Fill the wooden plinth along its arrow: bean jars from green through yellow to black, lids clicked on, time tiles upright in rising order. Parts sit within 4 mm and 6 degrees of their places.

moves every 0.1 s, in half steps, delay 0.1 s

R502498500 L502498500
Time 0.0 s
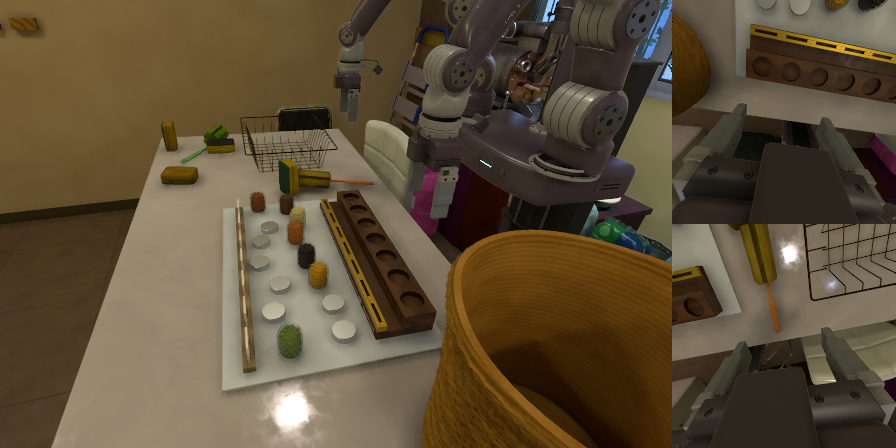C532 R511587548500600500475500597094e556479531 L546584402501600500476500597094e590474416

R517496506500498500500
R540492519500494500500
R563490532500488500500
R582490542500486500500
R589490547500484500500
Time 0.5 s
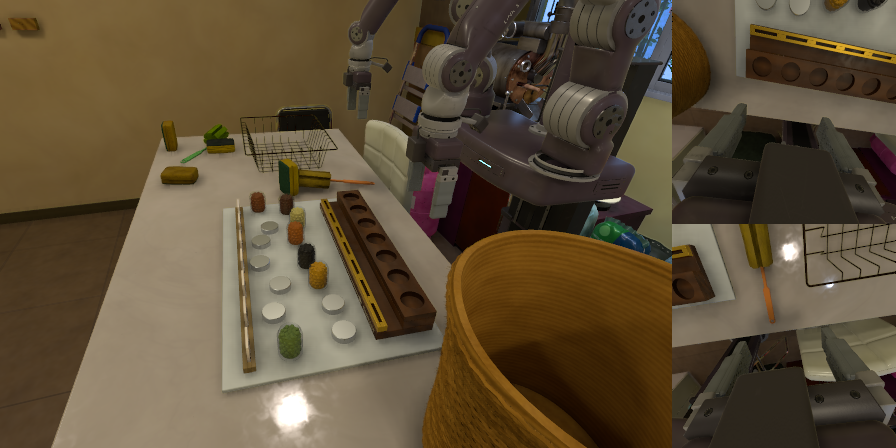C532 R523586554499600500468500595094e564476533 L546584403501600500476500597094e590474416

R593490549500482500500
R591494547500484498500 L502500498
R585496545502486498500
R570500537502488498500
R553504527500490498500
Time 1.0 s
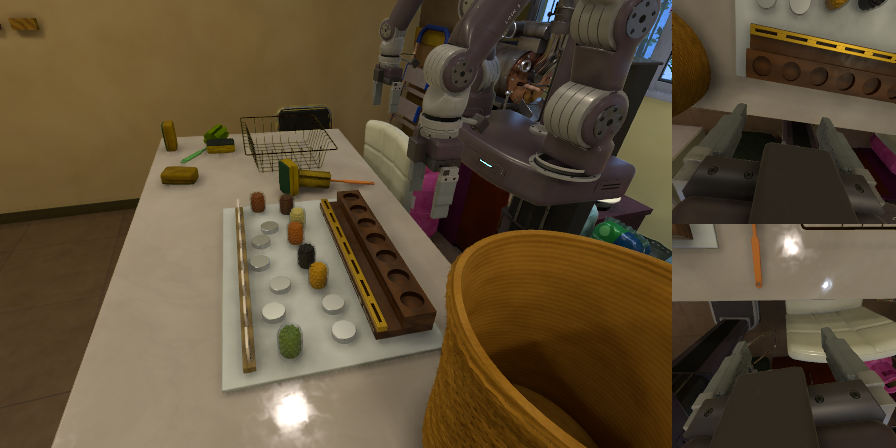C532 R545585567499600500454500589094e576473536 L547584403501600500475500597094e590474415

R532506516500494498500
R513502506
hold
hold
hold
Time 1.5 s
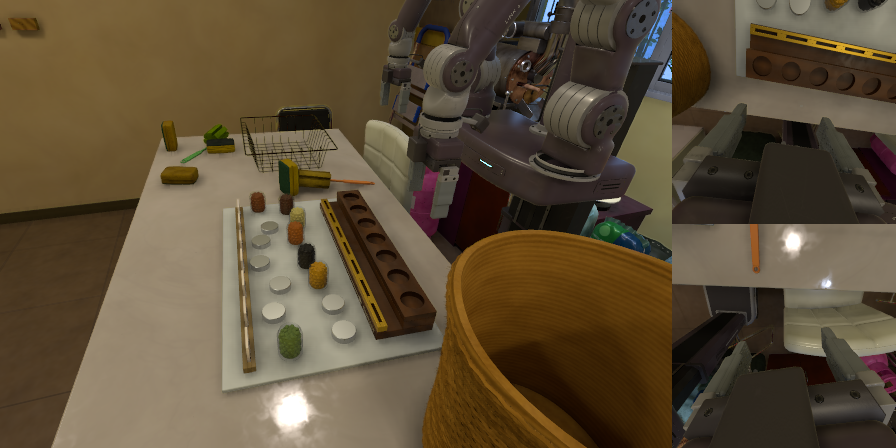C532 R549586569499600500452500588094e577473537 L546584403501600500476500597094e590474415

hold
hold
R502498498
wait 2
R502496500 L502498498
R502488500e500490500 L502490498e500490500
R502474498e500476500 L502476500e500476500
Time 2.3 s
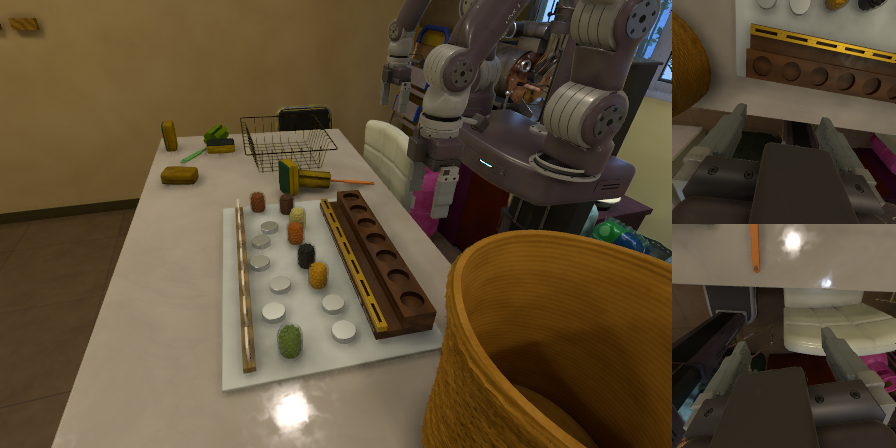C532 R549585569499600500452500588094e577472537 L547583402501600500476500597094e590473416

R502462498e500462500 L502462500e500464500
R502452498e502456496 L502450498e504456500
R502446498e505454495 L500446498e508454503
R502452498e502456498 L502454498e504458500
R502458498e500458500 L502458498e500458500
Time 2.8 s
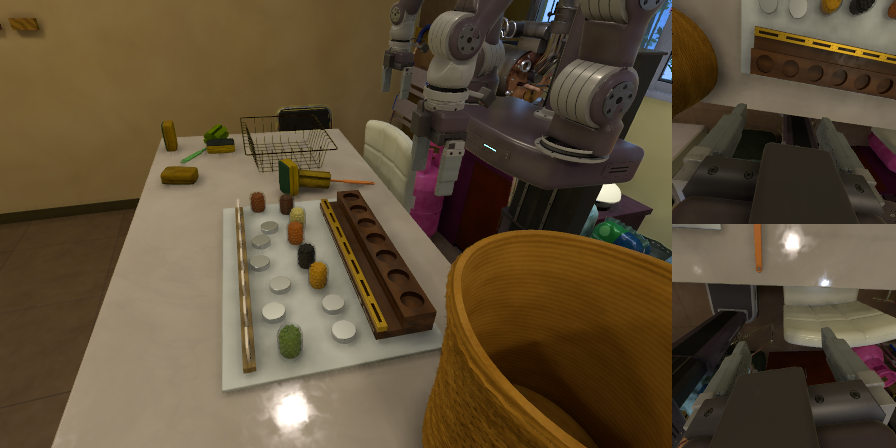C532 R550572569499600500452500588094e578460536 L547571402501600500476500597094e591462416

R500458500e500458500 L502458500e500458500
R500458500e500460500 L502458500e500458500
R502458500e500460500 L500458498e498458500
R502462498e498460502 L502462498e498460500
R502468498e495462505 L502468500e494462497
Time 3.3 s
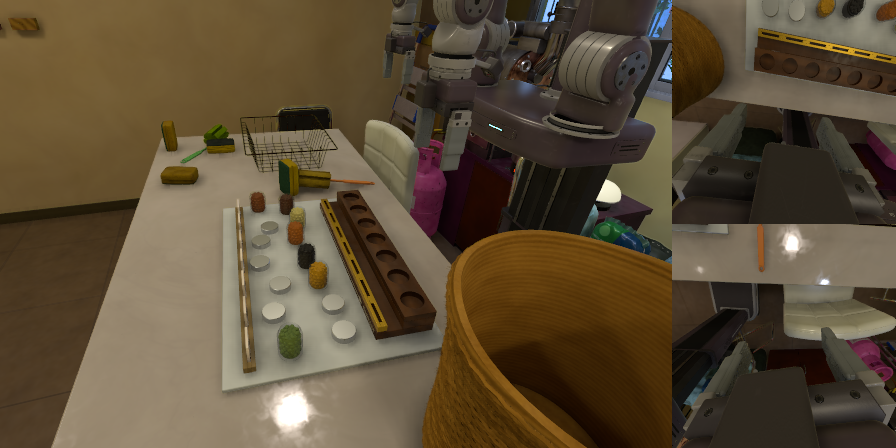C532 R549561569499600500452500588094e578449536 L546559402501600500476500597094e591450416

R502480498e493472507 L502480500e492474497
hold
hold
hold
hold
